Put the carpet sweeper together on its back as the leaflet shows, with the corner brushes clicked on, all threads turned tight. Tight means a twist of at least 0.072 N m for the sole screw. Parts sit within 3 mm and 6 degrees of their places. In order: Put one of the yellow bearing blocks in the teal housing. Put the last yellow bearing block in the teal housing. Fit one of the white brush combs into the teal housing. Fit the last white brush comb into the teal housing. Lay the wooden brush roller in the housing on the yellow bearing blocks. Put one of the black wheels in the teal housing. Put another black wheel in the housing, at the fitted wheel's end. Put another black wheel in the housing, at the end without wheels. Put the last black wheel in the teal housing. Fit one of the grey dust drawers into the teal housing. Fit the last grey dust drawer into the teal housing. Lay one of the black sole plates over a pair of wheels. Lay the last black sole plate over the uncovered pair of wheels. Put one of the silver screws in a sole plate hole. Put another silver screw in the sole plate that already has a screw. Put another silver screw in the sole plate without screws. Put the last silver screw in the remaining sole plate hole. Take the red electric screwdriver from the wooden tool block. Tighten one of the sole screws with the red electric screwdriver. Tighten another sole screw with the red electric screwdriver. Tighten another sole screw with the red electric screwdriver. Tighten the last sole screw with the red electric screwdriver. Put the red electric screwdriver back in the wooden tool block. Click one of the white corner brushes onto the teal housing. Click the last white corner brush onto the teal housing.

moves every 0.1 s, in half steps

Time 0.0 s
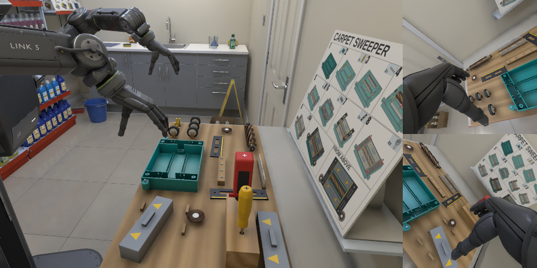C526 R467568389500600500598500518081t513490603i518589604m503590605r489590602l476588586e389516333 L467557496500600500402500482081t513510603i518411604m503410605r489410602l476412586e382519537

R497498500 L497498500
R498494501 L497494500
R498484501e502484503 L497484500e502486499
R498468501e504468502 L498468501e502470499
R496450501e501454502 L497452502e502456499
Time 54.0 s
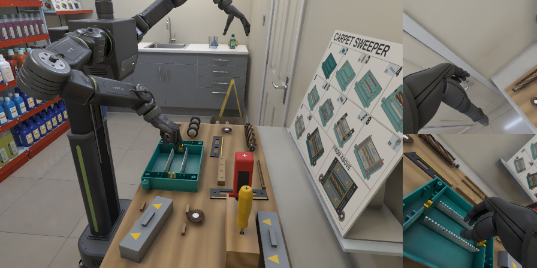C526 R477610455502600498599497483016t513525605i520553605m506553605r492534556l482533549e409539404 L540528557500600500401500510081t513510603i518411604m503410605r489410602l476412586e470489620

R583442562l500500501
R599468570501496502500
R605486575501496502500
R604492578503496500500e634502547
R603494576502496499500
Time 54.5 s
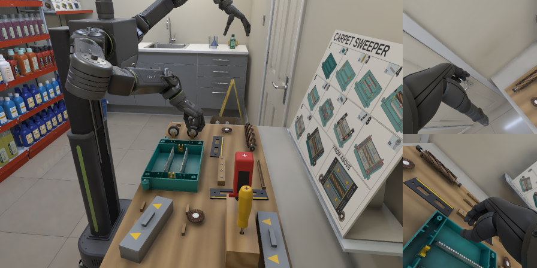C526 R495603468500600499599500486016t513525605i520553605m506553605r492533556l482533550e435540410 L541528557500600500401500510081t513510603i518411604m503410605r489410602l476412586e470489620

R602496575502496499500
R597498571502496499500
R588498565
R567498550502498499500
R546498534
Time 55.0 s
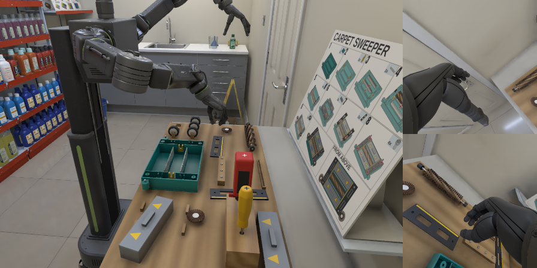C526 R519603484499600500599501489016t513525605i520553605m506553605r492533556l482533550e456541423 L541528557500600500401500510081t513510603i518411604m503410605r489410602l476412586e470489620

R523500518
hold
hold
hold
hold
hold
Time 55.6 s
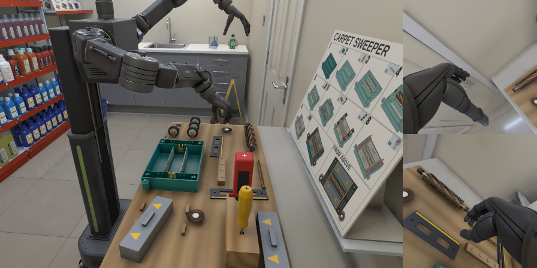C526 R522603486500600500599500489016t513525605i520553605m506553605r492533556l482533550e459542426 L540528557500600500401500510081t513510603i518411604m503410605r489410602l476412586e470489620

hold
R496498498
hold
hold
hold
B500499500
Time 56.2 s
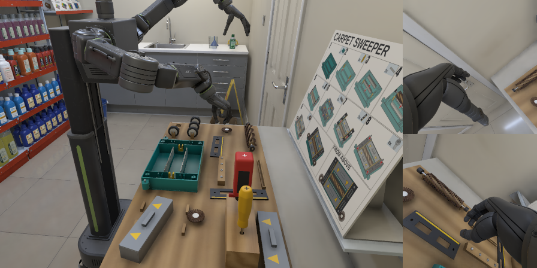C526 R522603486500600500599500489016t513525605i520553605m506553605r492533556l482533550e459542425 L540528557500600500401500510081t513510603i518411604m503410605r489410602l476412586e470489620

B500493500
B500482500
R498500494 B500469501
B500458501
B500450500
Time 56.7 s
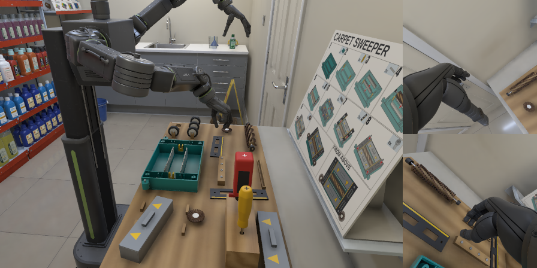C526 R521603472500600500599500489016t513525605i520553605m506553605r492533556l482533550e457542413 L539528543500600500400500510081t513510603i518411604m503410605r489410602l476412586e469489608

B500445500
B501442501
B501443501
B500448501
B500456501
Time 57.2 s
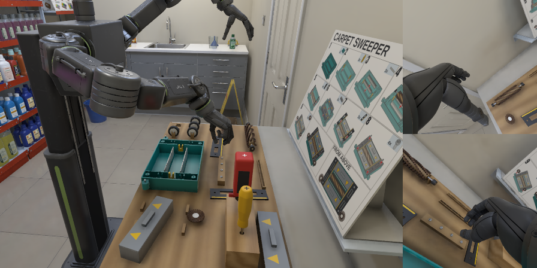C526 R518603442500600501599500489016t513525605i520553605m506553605r492533556l482533550e455542384 L536528513500600500400500510081t513510603i518411604m503410605r489410602l476412586e466489579

B500465500
B500477500
B500490500
hold
hold
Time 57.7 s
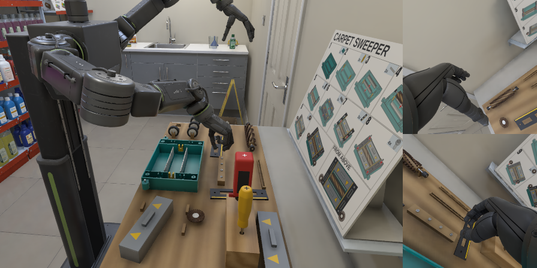C526 R517603434500600500599500489016t513525605i520553605m506553605r492533556l482533550e454542374 L535528506500600500400500510081t513510603i518411604m503410605r489410602l476412586e465490569

hold
hold
hold
hold
hold
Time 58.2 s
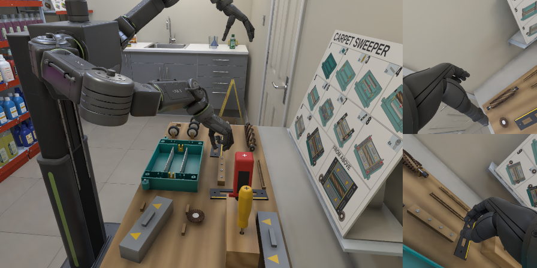C526 R517603434500600500599500489016t513525605i520553605m506553605r492533556l482533550e454542373 L535528505500600500400500510081t513510603i518411604m503410605r489410602l476412586e465489568

hold
hold
hold
hold
hold
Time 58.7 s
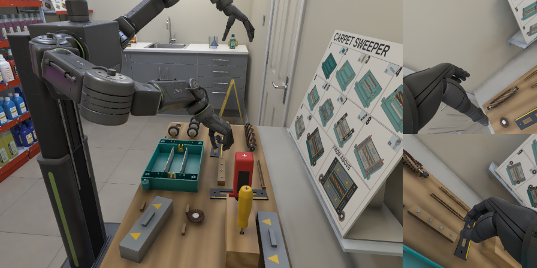C526 R517603434500600500599500489016t513525605i520553605m506553605r492533556l482533550e454542373 L535528506500600500400500510081t513510603i518411604m503410605r489410602l476412586e465489568

Li499500500m500504500r500501500
Li498500500m500524497r500515501l500505502
Li496500500m501545480r500540492l503528506
Li496500500m501545466r502553468l506550491
Lm501528462r502539454l506548467
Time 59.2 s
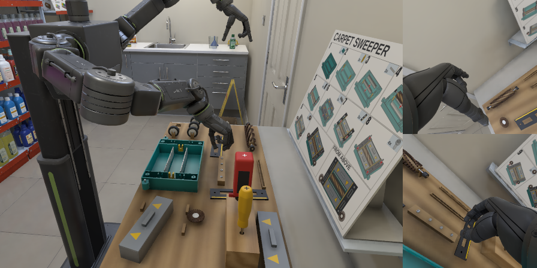C526 R517603434500600500599500489016t513525605i520553605m506553605r492533556l482533550e454542373 L535528506500600500400500510063t513510603i514411604m504459580r490460584l481452586e465489568

Lm501510476l502528462
Ll501505473
Lm500500497l500499492
Lr500500498l501500498
Rt499497500i500505501m499498498 Lm500500499l501500498
Rt499487501i499516502m499489489 Ll501500498
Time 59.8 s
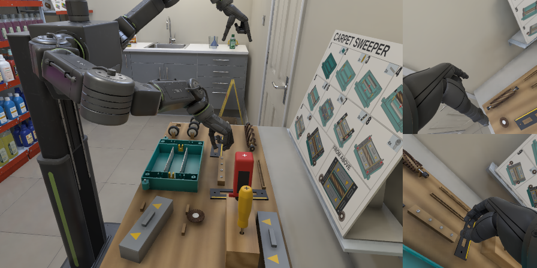C526 R517603434500600500599500489016t513524605i520554606m505553605r492533556l482533550e454542373 L535528506500600500400500510060t513511603i513412604m505463563r491467556l482468552e465489568

Rt499475501i496527501m499484475
Rt500470499i496529498m500485467 Ll500499499
Rt501476497i495520496m500494472
Ri496509497m501499485
Rm501500494
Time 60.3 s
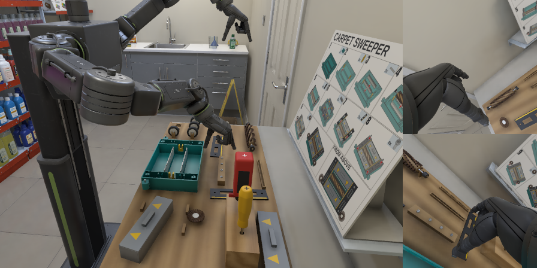C526 R517603434500600500599500489057t513491604i514587605m505536567r492533556l482533550e454542373 L535528506500600500400500510060t513511603i513412604m505463563r491467555l482467550e465489568

Rm500500496
R500500503t500501501i500498501m500501496 L498500501t500498501i500502501
R508504514499500498500t500507501i500492501 L502516506t500493501i500508501
R521508529499500496500t500511501i500488501 L508536514500500497500t500488501i500512501
R539516551500500493500t500512501i500489500 L515566524499500496500t500488501i500512500
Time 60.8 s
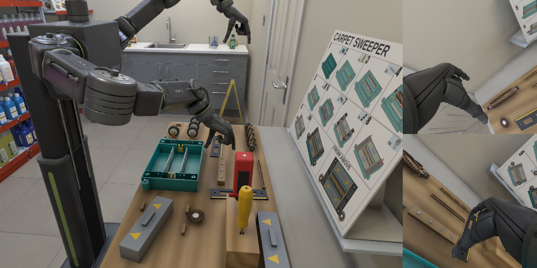C526 R519603436501600500599499489051t513494604i513579606m505537562r492533556l482533550e456543375 L536531506500600500400500510051t513505604i513420606m505463563r491467555l482467550e465490569

R555522571500500493500i500490499 L521592534499500496500i500511500
R564528587499500491500i500490500 L526608540498500494500t500496499i500511500e513544525
R569530594499498488500t500504498i500489500e559526598 L527616542500500493500t500497498i500511500
R570530595498498487500t500508499i500495500 L527618542500500493500t500492499i500504500
R569530594499500488500t500510500i500496500 L523616540500500493500t500490500i500504500
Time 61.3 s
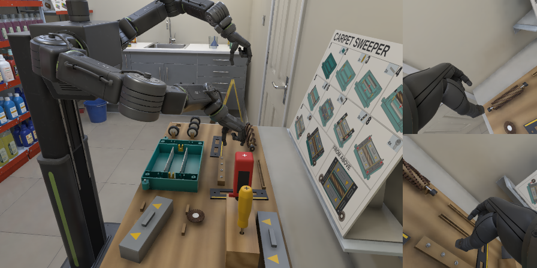C526 R533610454507600499599493490031t513507605i513564605m505537562r492533556l482533550e468548393 L542554514505600500401505510031t513493604i513436606m505463563r491467555l482467550e468500575

R569530594499500488500t500506500i500499500 L525616539500500493500t500498500e521574522
R570530592501500487500t500502500i500493499r500500499l500500499 L526618540500500493500t500492500i501513498m500500499r500500499l500500499
R567530587501498487500t499500500i499499500r500501500l501500500 L529618541499500491500t500499500i500501500m500500499r500499500l500501500
R561526579501498487500t499504500l501500500 L529618541t500495500m500500501
R546518561t500505500i500497500r500500499 L527618538499500491500m500500501r500500501l501500501
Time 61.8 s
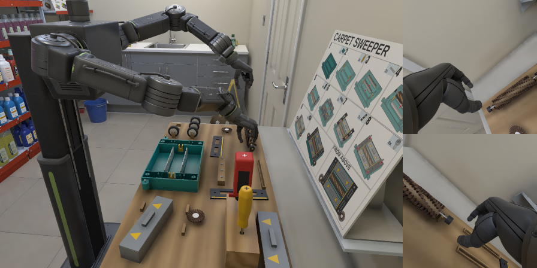C526 R549617474514599499599486491023t513513605i513561605m505537562r492534556l483533550e475555418 L549581523510600499401510510021t513486605i513441605m505463562r491466555l482468550e472516579

R529510541500500493500t500502500i500501500r499500500l499500500 L527616538i499498500e513586505
R514504520t500502500i500501500l499500500 L528616539499500491500e511586502
L528616539499498491500e513580494
R500500500 L527610538
Rr501500500l501500500 L523600533500500493500
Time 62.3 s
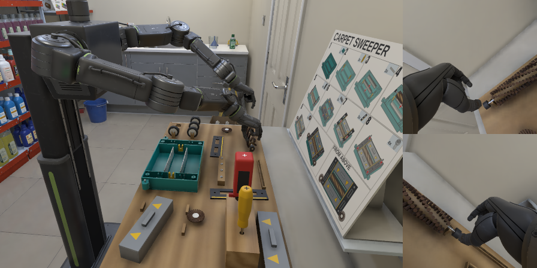C526 R554619479517599498598483491020t513517605i513562605m505537562r491534555l482533550e475557427 L556607532514599498401514510020t513484605i513439605m505463563r491466556l482467550e474533578

L518576526
L512552516501500494500
L506526508
hold
hold
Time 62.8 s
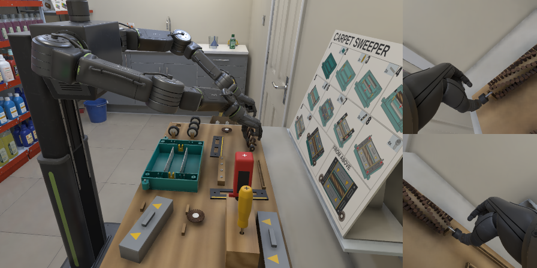C526 R554619479517599498598483491020t513517605i513562605m505537562r492534555l482533550e475557427 L559619536517599498402517510020t513484605i513439605m505463563r491466556l482467550e475541577

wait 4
R496496498 L496494498
hold
hold
R498498497
Re502494506
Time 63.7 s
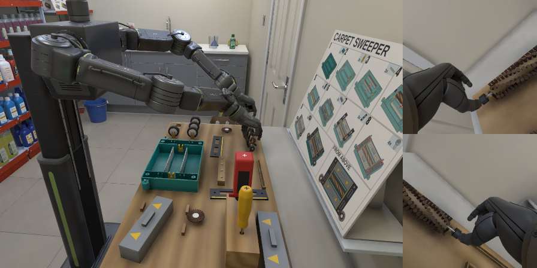C526 R554618479517599498598483491020t513517605i513562605m505537562r492534555l482533550e475557427 L559618536517598499402517510020t513484605i513439605m505463563r491466556l482467550e475541577

hold
R496504498 L498506497
R496520498500500497500 L498520497
R496534498 L498536497
R499544498 L499546498
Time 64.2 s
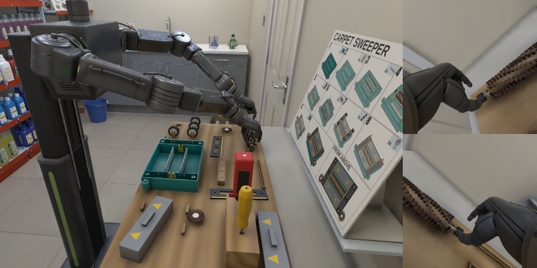C526 R554621479518598499598482491020t513517605i513562605m505537562r492534555l482533550e475558428 L559621536517599499402517510020t513484605i513439605m505463563r491466556l482467550e476543576

R498544497 L498546497
R496534498 L498536497e506522481
R496520498 L497522500
L496508498
R498502497
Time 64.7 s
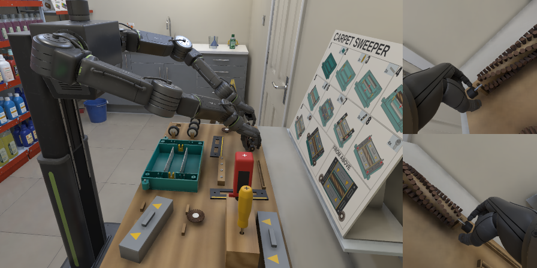C526 R554628479518598498598482491020t513517605i513562605m505537562r492534555l482533550e473562431 L560629536517599499402517510020t513484605i513439605m505463563r491466556l482467550e476547573

hold
hold
hold
Rt500505500i500495500 Lt499495500i500505500
hold
Rt500505500i500495500 Lt500495500i500505500
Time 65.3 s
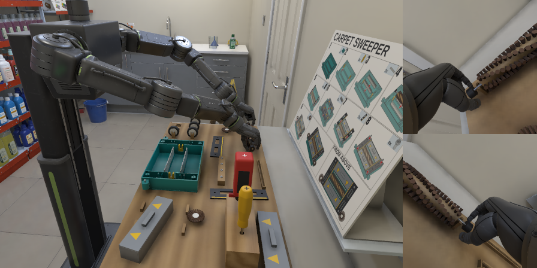C526 R554629479518598498598482491015t513520605i513558605m505537562r492534555l482533550e473562431 L559629536517599499402517510015t512480605i513442605m505463563r491466556l482467550e476548573

Ri500497500 Lt500495500i500505500
Rt500505499i500495499r500500499l500500499 Lt500497499i500504499m500500499r500500499l500500499
Rt500501500i500498500r499500500l500499500 Lt501493498i501508498m500500497r500500498l500500498
Rt500502499i500497499l500499500 Lt500500499i500501500m500500499r500500499l500500499
Rt500506498i501494498m500500498r500500499l500500499 Lt500496499i500505499
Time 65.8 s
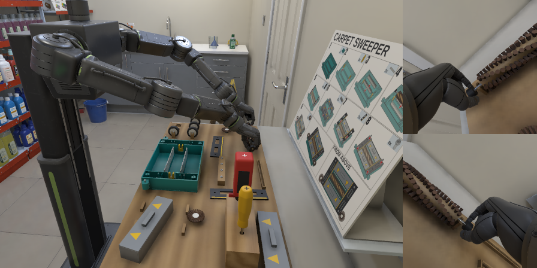C526 R554629479518598498598482491009t513524604i513555605m505537562r491534555l482532550e473562431 L560629536517599499402517510008t513476604i513447605m505463561r491466554l482467549e476548573

Ri501493498m500500497r500500497l501500498 Lt500494499i501507498m500500498r500500498l500500498
hold
Rm500500497l501500498 Lm500500497
Rr500500498l500500498 Lm500500497r500500498l501499498
Rt501506499m500500497r500500498l500500498 Lr500500498
Rr500500498l500500498 Lt501494499m500500497r500500498l501499498
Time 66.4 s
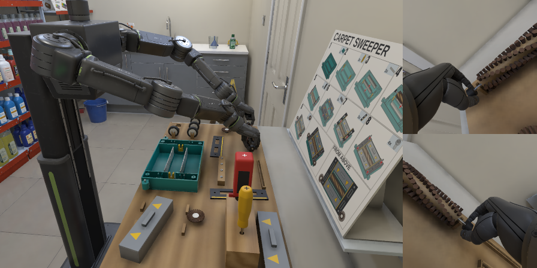C526 R554629479518598498598482491008t513525604i513553605m505537557r492534551l482533546e473562431 L560629536517599499402517510007t513475604i513448605m505463557r492466551l482466546e476548573

hold
Rm500500498r500501498l500501499 Lr500499498l500500498
R496486498 L496486498
R496466498 L496466498
R492436496 L494436495
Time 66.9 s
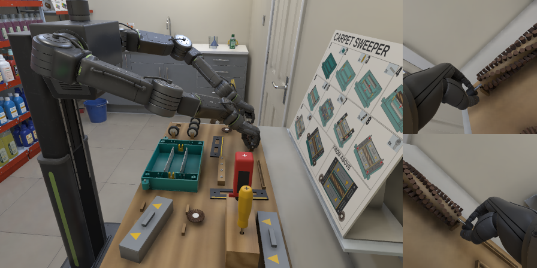C526 R554626479518598498598482491008t513525604i513553605m505537555r492534549l482533545e473561430 L559626536517599499402517510007t513475604i513447605m505463555r492466549l482466544e476546574

R485406489501500502500r500501499l500501499 L486406490498500501500
R467392477501500504500 L469392478500500503500m500499499r500499499l500499500e490426527
R444396459500500507500 L444396459500500507500
R421418441501500512500 L421418441501500512500
R405448428500500514500 L405446428502500513500
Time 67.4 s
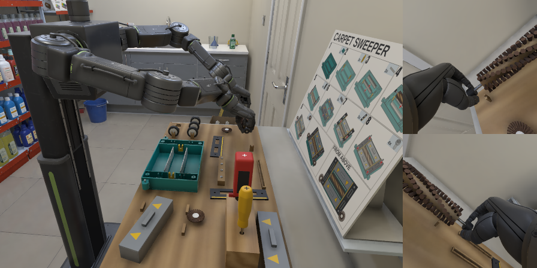C526 R544605472514599499599486490008t513525604i513553605m505537554r492535548l482534544e475551413 L549606529513599498401514509008t513475604i513448605m505462554r492465548l482465544e473533580

R395470420502500516500e471476390 L395470420502500516500
R391484418502498516500e465466392 L391484418502500516500
R391488418502498516500e464446401 L389488417502500516500
R389488417500500517500e461438410 L389488417502500516500
R389488417500500517500e457430418 L389488417502500516500
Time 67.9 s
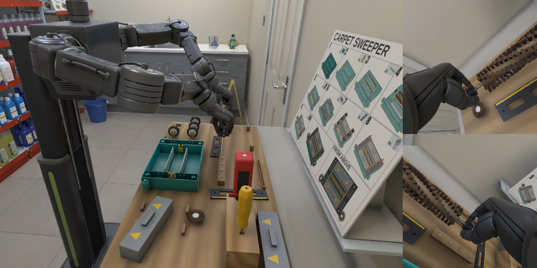C526 R520602454504600500600496491008t513525604i513553605m505537554r492535548l482534544e467542389 L525602511503600500400503509008t513475604i513448605m505462554r492465548l482465544e474529579

R389490417501500519500e447442418 L389488417502502516500
R389490417501500519500e434460417 L389488417502502516500e531488451
R388490418501502519500e426480416 L389488417502500516500e536484440
R388492418500502517500e415488418 L389490417502500516500e539470421
R389496419500500517500e406492422 L389494417502500516500e540450401
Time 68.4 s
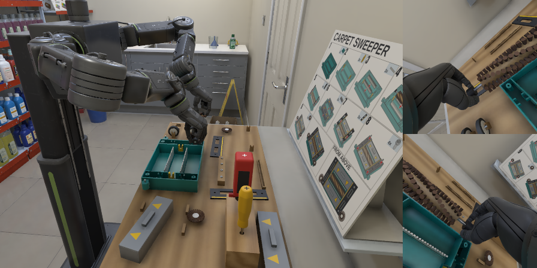C526 R495600436493600501599507491008t513525604i513553605m505537554r492535548l482534544e452534370 L501600493491600501401491509008t513475604i513448605m505462554r492465548l482465544e480526568

R394514423500500517500e403502432 L393512421502500516500e537448383
R404544431502500516500e411516443 L404542431502500513500e535482387
R425574445501500512500 L425574445501500512500e528532402
R452598467 L454598466e522564431
R476598487499500506500e494550502 L477598485
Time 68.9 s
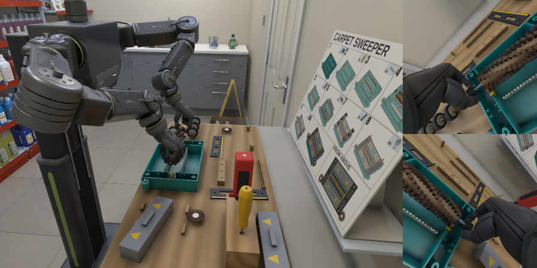C526 R478613424485599502598516491008t513525604i513553605m505537554r492535548l482534544e434538359 L484613480483599502402483509008t513475604i513448605m505462554r492465548l482465544e488525545

R492578499e507538507 L490578497
R496548501e507524507 L494548502
R496522501e502514503 L497522502
Re501506502
hold
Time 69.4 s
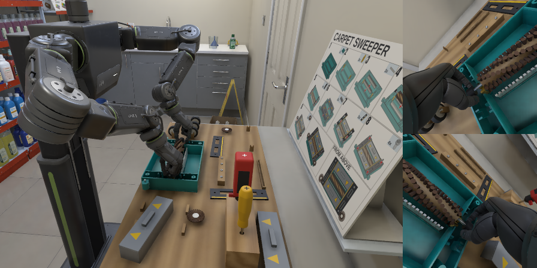C526 R478622423483599502598517491008t513525604i513553605m505537554r492535548l482534544e435544360 L483622480483598502402483509008t513475604i513448605m505462554r492465548l482465544e488534542

hold
R500498503
hold
hold
R499496506 L498498504
hold
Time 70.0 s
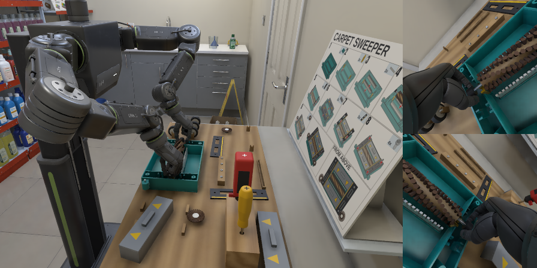C526 R478622424483599502598517491008t513525604i513553605m505537554r492535548l482534544e435544361 L483622480483598502402483509008t513475604i513448605m505462554r492465548l482465544e488533542

R499498506 L498500504
hold
hold
hold
R497508502 L496508501
R497518502 L496518501
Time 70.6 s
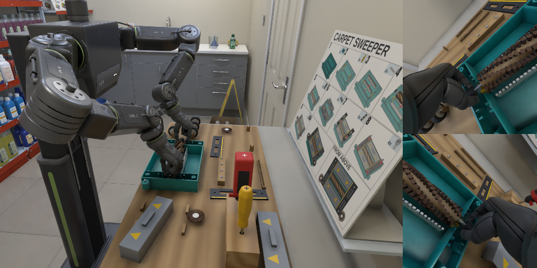C526 R478623424483599502598517491008t513525604i513553605m505537554r492535548l482534544e436544361 L483623481483598502402483509008t513475604i513448605m505462554r492465548l482465544e488534543

R497524502 L496524501
R497522502 L497524502
R500518503 L498520501
R500514503 L498516501
R500508503
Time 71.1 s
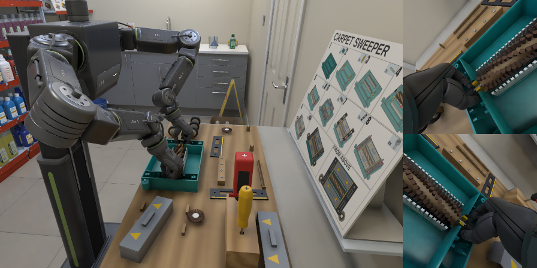C526 R478627424483599502598517491008t513525604i513553605m505537554r492535548l482534544e437547362 L483628481483598502402483509008t512475604i513448605m505462554r492465548l482465544e488538542

hold
L498500501
hold
R498500501
Rt501505499i501496499 Lt501495499i500504499
